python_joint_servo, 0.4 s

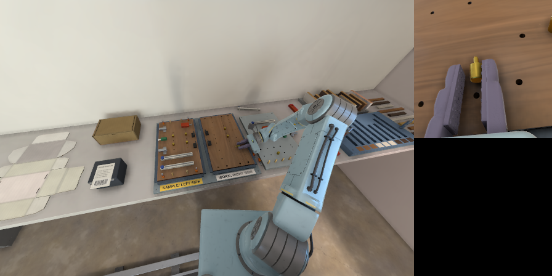R joints 33 59 21 101 20 83 6, 516 19 26, -19 92 -34, 98 20 -1, 18. Torso joints 489. Base. Head 2 49. Camera 18 187 657, 65 2 -76, 3 -100 0
arm.servo_j([0.570, 1.026, 0.373, 1.770, 0.341, 1.443, 0.113])
arm.gripper.move(0.018)
torso.move(0.489)
base.move(0.000, 0.000, 0.000)
head.move(0.026, 0.863)

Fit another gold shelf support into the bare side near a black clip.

arm.gripper.move(0.000)
head.move(0.025, 0.862)
